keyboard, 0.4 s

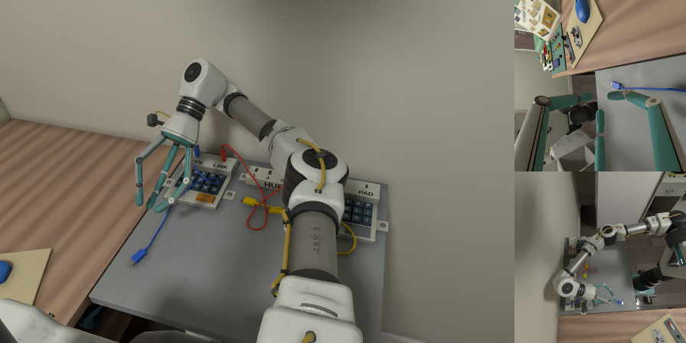R -236 560 530, -39 61 -69, 66 71 26, 29, tips 0 -21 200, 19 10 200, -18 10 199. Base. Camera 673, -1 67 75, 100 2 0

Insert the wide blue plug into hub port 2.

> a13 f52 s22 i3 q14 j16 x1
